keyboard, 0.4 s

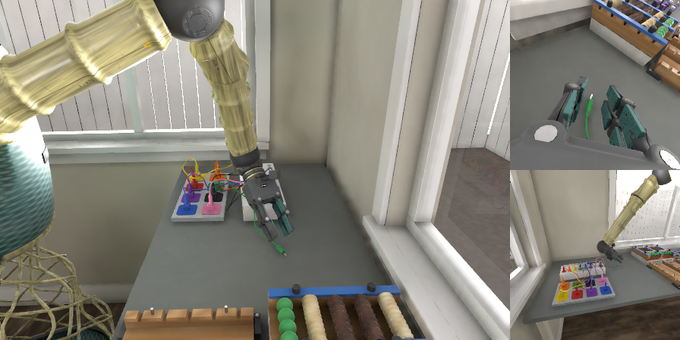R 55 509 754, 39 64 -66, -87 0 -50, 36. Camera 574, -1 41 91, 100 2 0

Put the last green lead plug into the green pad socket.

> f7 s1
